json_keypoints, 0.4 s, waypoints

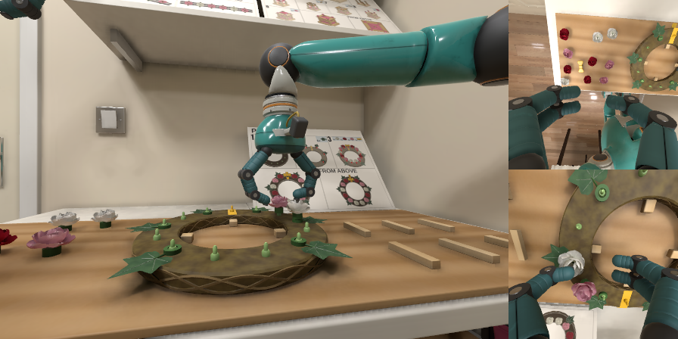R 503 -115 924, 1 -1 -100, -11 99 -1, 48, tips 0 -33 126, 12 32 131, -12 32 131. L 479 284 1179, 0 0 -100, 0 -100 0, 32, tips 0 25 130, 12 -24 131, -12 -24 131. Base. Head -9 0. Camera 183 -15 981, 99 -16 0, -16 -99 0
{"right": {"points": [502.8, -113.6, 1043.6, 507.2, -148.3, 923.9, 499.7, -81.0, 923.3], "thumb": [0.0, -32.6, 125.9], "index": [11.5, 32.1, 131.2], "middle": [-11.5, 32.2, 131.4]}, "left": {"points": [478.3, 284.3, 1298.9, 478.5, 258.0, 1178.9, 478.5, 310.4, 1178.9], "thumb": [0.0, 25.4, 129.6], "index": [11.5, -24.1, 130.6], "middle": [-11.5, -24.1, 130.6]}, "base": [0.0, 0.0, 0.000], "head": [-0.164, -0.001]}

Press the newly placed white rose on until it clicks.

{"right": {"points": [504.2, -114.2, 1038.8, 507.4, -148.1, 918.6, 499.6, -79.2, 918.9], "thumb": [0.0, -34.1, 133.4], "index": [11.5, 32.4, 131.2], "middle": [-11.5, 32.9, 131.5]}, "left": {"points": [480.0, 284.1, 1294.6, 479.7, 253.1, 1174.6, 480.5, 315.0, 1174.6], "thumb": [0.0, 31.4, 130.1], "index": [11.5, -30.6, 131.1], "middle": [-11.5, -30.6, 131.1]}, "base": [0.0, 0.1, 0.000]}
